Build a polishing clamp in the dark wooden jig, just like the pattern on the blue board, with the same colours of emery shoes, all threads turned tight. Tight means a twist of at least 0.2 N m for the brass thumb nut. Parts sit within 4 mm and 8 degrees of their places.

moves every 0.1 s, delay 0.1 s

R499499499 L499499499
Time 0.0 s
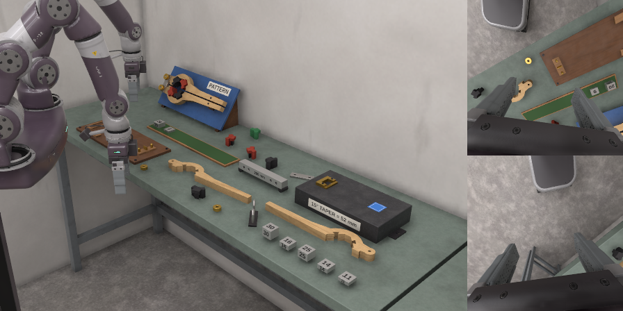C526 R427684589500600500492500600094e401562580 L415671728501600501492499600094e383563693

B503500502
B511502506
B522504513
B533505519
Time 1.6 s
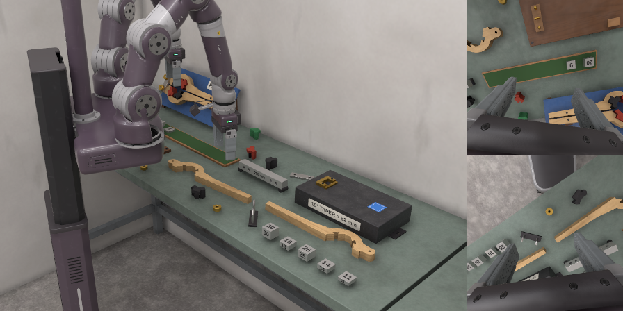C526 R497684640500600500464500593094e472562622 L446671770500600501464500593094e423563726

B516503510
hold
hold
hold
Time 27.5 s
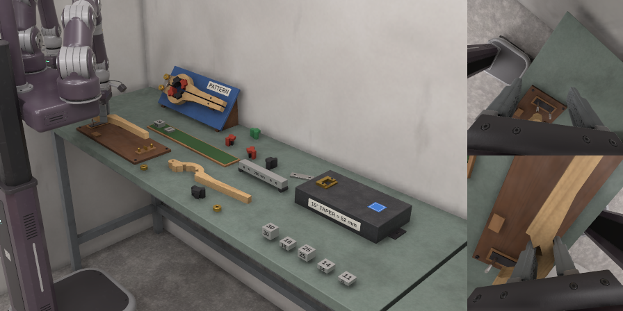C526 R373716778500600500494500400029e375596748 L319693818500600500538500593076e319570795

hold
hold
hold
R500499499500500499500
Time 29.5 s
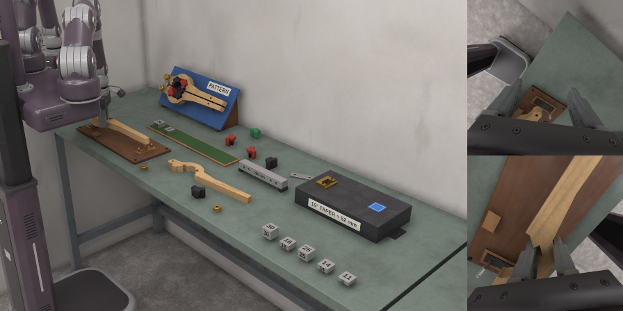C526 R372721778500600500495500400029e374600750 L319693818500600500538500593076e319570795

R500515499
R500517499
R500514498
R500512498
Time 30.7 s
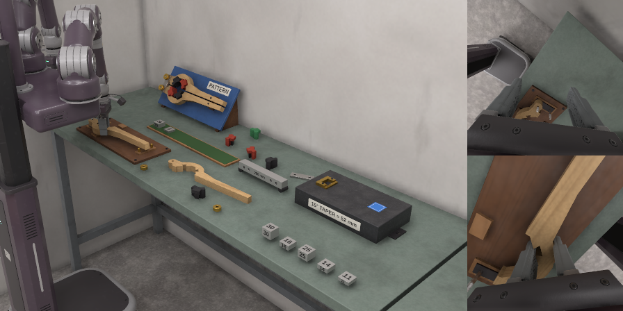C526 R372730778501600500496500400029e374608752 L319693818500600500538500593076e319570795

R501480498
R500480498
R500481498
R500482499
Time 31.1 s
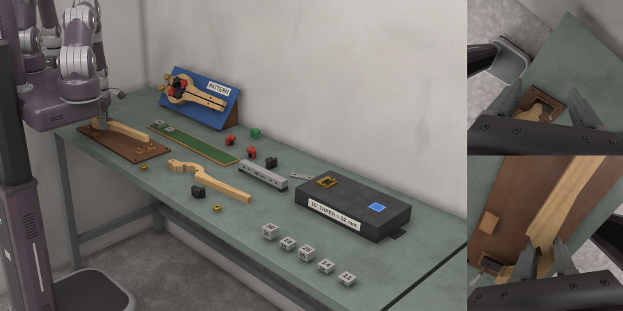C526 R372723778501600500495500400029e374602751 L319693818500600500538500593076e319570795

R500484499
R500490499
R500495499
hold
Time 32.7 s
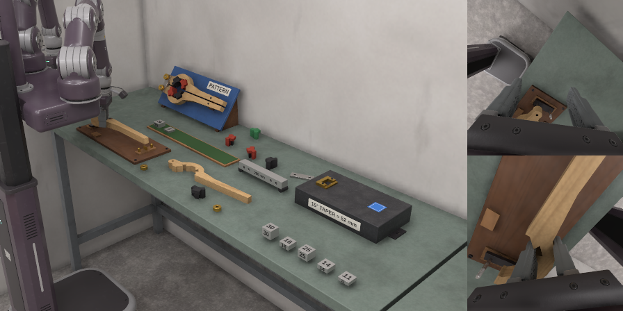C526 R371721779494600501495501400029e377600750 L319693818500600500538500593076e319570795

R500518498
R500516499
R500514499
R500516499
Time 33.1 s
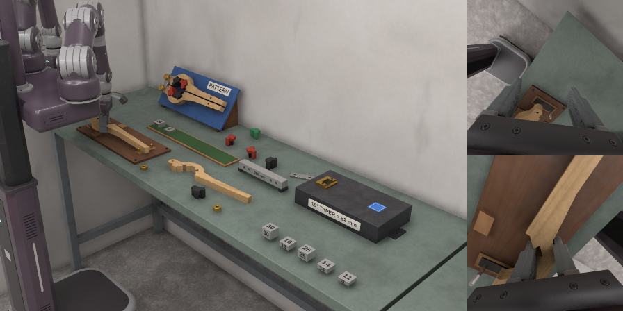C526 R371727779494600502495502400030e376605751 L319692818500600500538500593076e319570795

R500514498
R501514498
hold
R501500502500500500500
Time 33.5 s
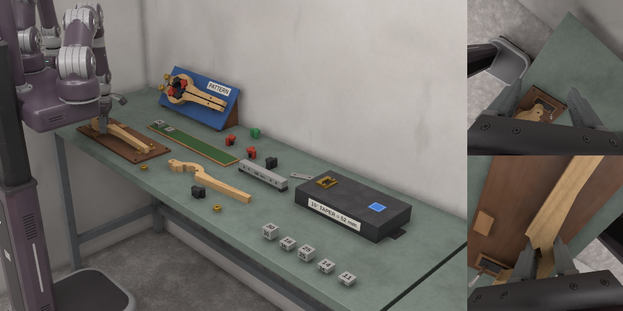C526 R371728779495600504494504400030e376606751 L319692817500600500538500593076e319570795

hold
hold
hold
hold
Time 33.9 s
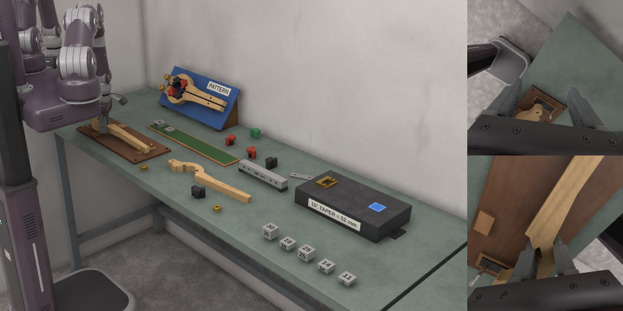C526 R371728779495600504495504400029e376605751 L319693818500600500538500593076e319570795

R501500500
R501499500
R501499499
R502499499499500499500
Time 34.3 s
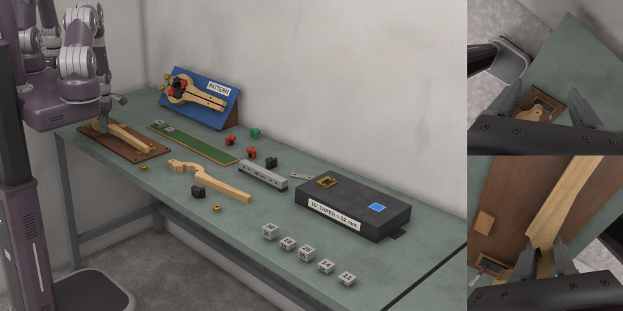C526 R371728779495600504495504400029e376605751 L319693818500600500538500593076e319570795

R502498499500500498500
R502498500500500497500
R502498500500500497500
R502498500500500497500
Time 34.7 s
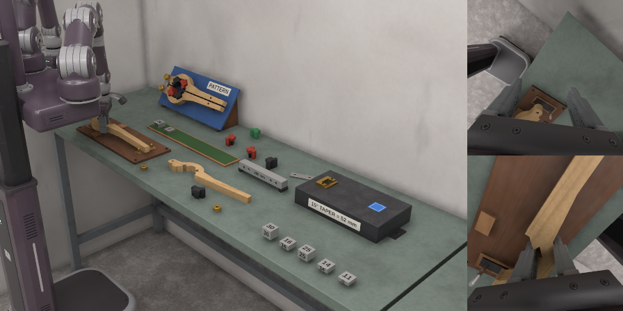C526 R371727779497600504495504400029e376605751 L319693818500600500538500593076e319570795

R502498500500500497500
hold
hold
R501497500500500498500
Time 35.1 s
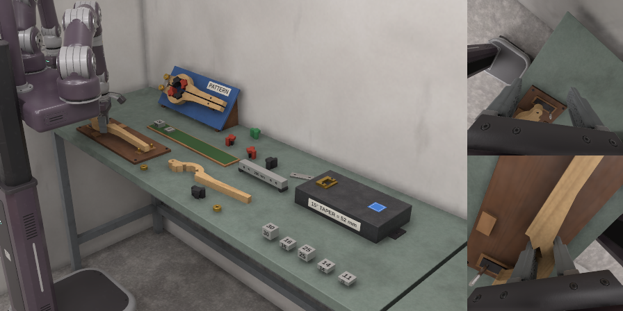C526 R372727779499600504495504400029e374605751 L319693818500600500538500593076e319570795

R501496500499500497500
R501496500498500497500
R501497500499500497500
R501498499499501498500
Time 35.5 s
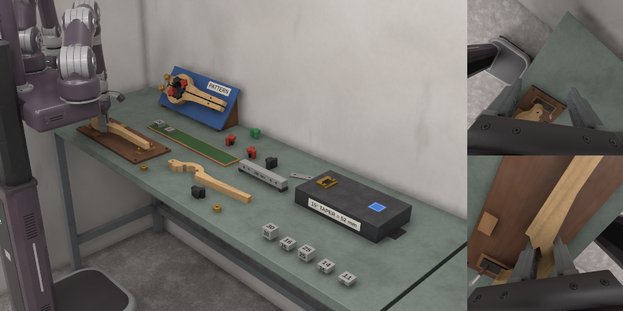C526 R372726779503600503496503400029e373604751 L319693818500600500538500593076e319570795

R501500499
R501502499499501499500
R501503499
R500503499498501498500
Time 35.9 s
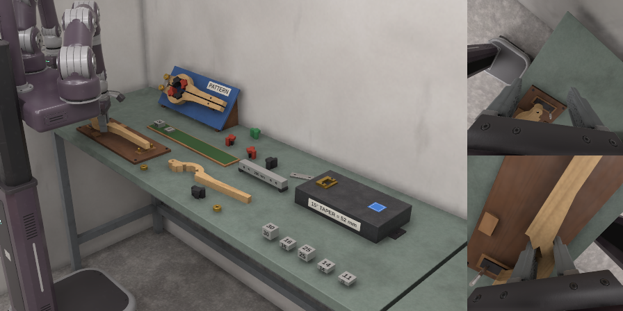C526 R372727779503600503495503400029e373604751 L319693818500600500538500593076e319570795

R500502499
hold
hold
hold
hold
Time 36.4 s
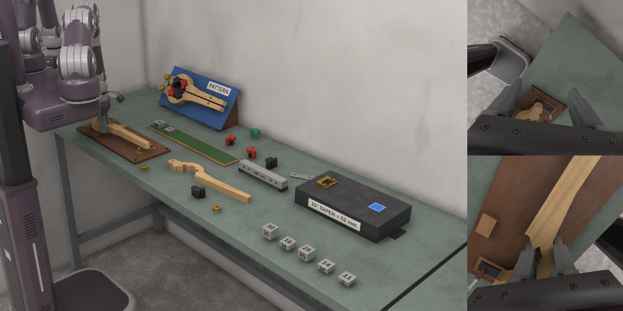C526 R372728779504600501495501400029e372606752 L319693818500600500538500593076e319570795

R499499498499501500500
hold
hold
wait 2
R499499498500501501500
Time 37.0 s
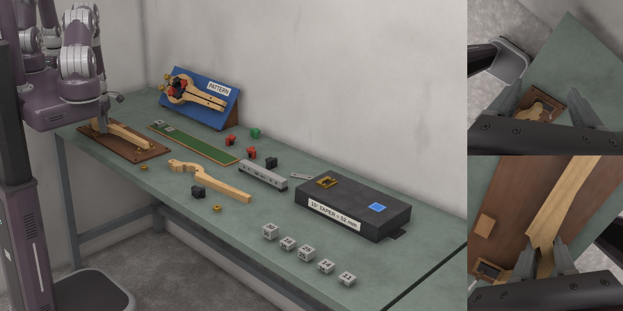C526 R372728779504600500494500400029e372606752 L319693818500600500538500593076e319570795

R499501498
R500503499500500500500
R500504499
R500503499
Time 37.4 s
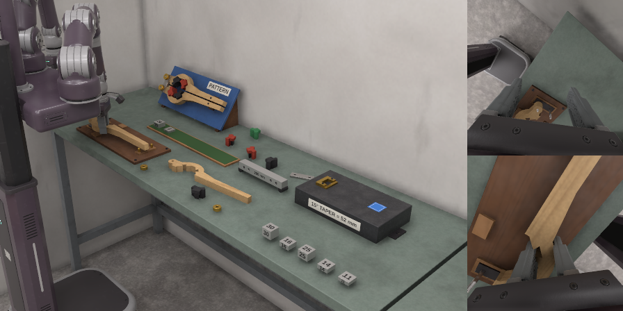C526 R371729779504600500493500400029e373607752 L319693818500600500538500593076e319570795

hold
hold
hold
R500502499
R500505499
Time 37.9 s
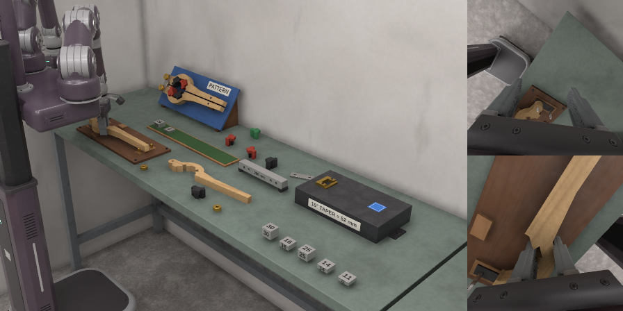C526 R371730779503600500493500400029e372608752 L319693818500600500538500593076e319570795

R500506499
R500505499500500499500
hold
hold
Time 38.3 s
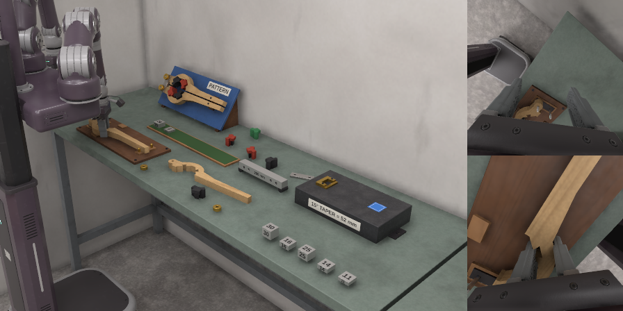C526 R371732779504600500494500400029e372610753 L319693818500600500538500593076e319570795

hold
R500502498500500500513
hold
hold
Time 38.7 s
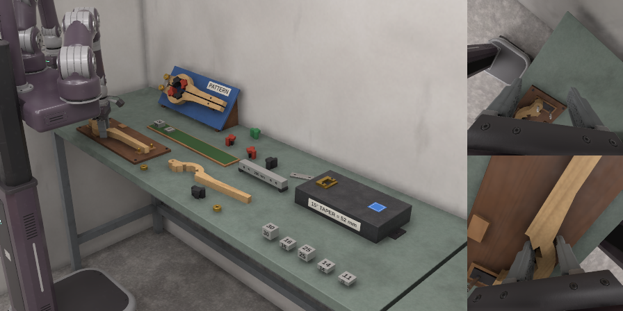C526 R371733779504600500494500400042e372610753 L319693818500600500538500593076e319570795

hold
R500492499500500501500
R500479499500500502500
R503467496500502502500
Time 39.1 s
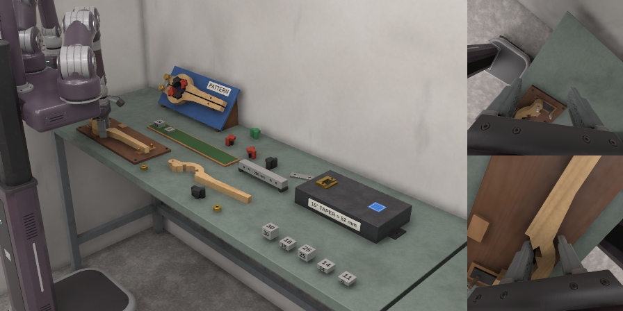C526 R371731779503600500494500400042e372610753 L319693818500600500538500593076e319570795

R508460491499504502500
R520465482499509502500
R536478471500515502500
R548490461500519501500
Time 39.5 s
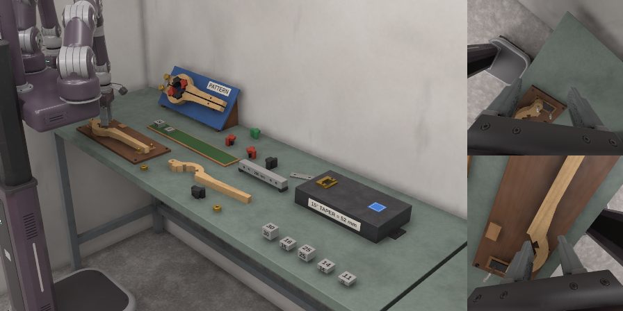C526 R377716774500600500484500401042e377596748 L319693818500600500538500593076e319570795

R553496457500521500500
R555499456499523499500
R555500455499523499500
R554499455499523500500
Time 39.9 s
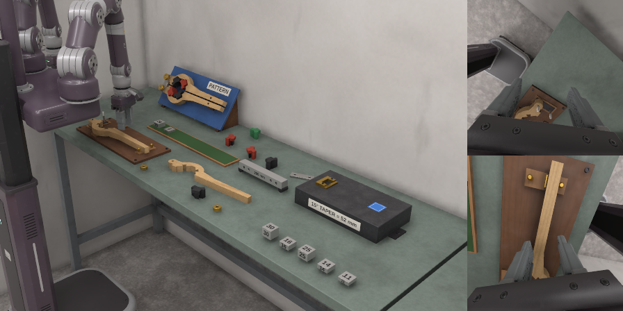C526 R400715757500600500454500411042e394590742 L320693818500600500538500593076e319570795

R554499456500523500500
R555499456500522499500
R555499456500522499500
R555499456499523500500
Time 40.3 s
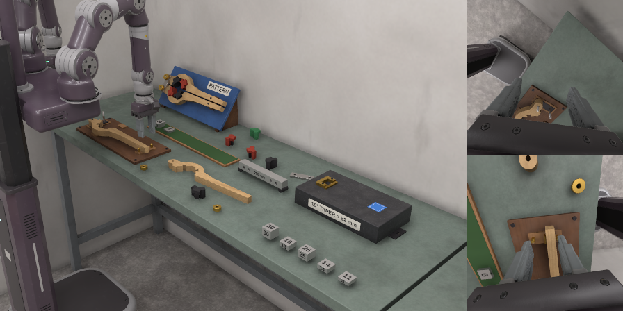C526 R426715736500600500426500433042e420588728 L319693818500600500538500593076e319570795

R556498457499523500500
R556498458500523500500
R556498458500523499500
R556499457499522499500
